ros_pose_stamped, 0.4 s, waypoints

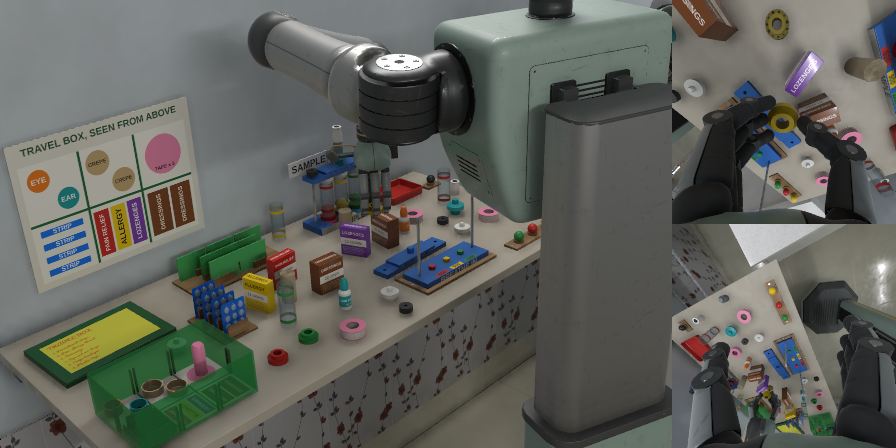R 443 -299 1210, 0 1 -100, -100 1 0, 126, tips 0 -75 145, 23 74 147, 0 74 147, -23 74 147. L 548 65 1032, -2 1 -100, 94 -33 -3, 32, tips 0 24 144, 23 -18 146, 0 -26 147, -23 -18 146. Base. Camera -949 741 1759, 84 -33 -42, -39 -92 -6
right_pose: {position: {x: 0.4430, y: -0.2995, z: 1.2096}, orientation: {x: -0.703, y: 0.711, z: 0.004, w: 0.003}}
right_gripper: {position: 0.1261}
right_thumb: {thumb_x: 0.0000, thumb_y: -0.0753, thumb_z: 0.1451}
right_index: {index_x: 0.0230, index_y: 0.0736, index_z: 0.1467}
right_middle: {middle_x: 0.0000, middle_y: 0.0736, middle_z: 0.1467}
right_ring: {ring_x: -0.0230, ring_y: 0.0736, ring_z: 0.1467}
left_pose: {position: {x: 0.5482, y: 0.0652, z: 1.0324}, orientation: {x: -0.816, y: -0.578, z: 0.006, w: 0.011}}
left_gripper: {position: 0.0322}
left_thumb: {thumb_x: 0.0000, thumb_y: 0.0243, thumb_z: 0.1442}
left_index: {index_x: 0.0230, index_y: -0.0182, index_z: 0.1457}
left_middle: {middle_x: 0.0000, middle_y: -0.0256, middle_z: 0.1469}
left_ring: {ring_x: -0.0230, ring_y: -0.0182, ring_z: 0.1457}
base: {forward: 0.0000, left: 0.0000, turn_left: 0.000}

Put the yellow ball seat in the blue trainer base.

right_pose: {position: {x: 0.4429, y: -0.2994, z: 1.2095}, orientation: {x: -0.703, y: 0.711, z: 0.003, w: 0.003}}
left_pose: {position: {x: 0.4459, y: -0.0242, z: 0.9941}, orientation: {x: -0.740, y: -0.673, z: 0.019, w: 0.018}}
left_gripper: {position: 0.0176}
left_thumb: {thumb_x: 0.0000, thumb_y: 0.0182, thumb_z: 0.1426}
left_index: {index_x: 0.0230, index_y: -0.0187, index_z: 0.1449}
left_middle: {middle_x: 0.0000, middle_y: -0.0166, middle_z: 0.1449}
left_ring: {ring_x: -0.0230, ring_y: -0.0179, ring_z: 0.1449}
base: {forward: 0.0001, left: 0.0000, turn_left: 0.000}
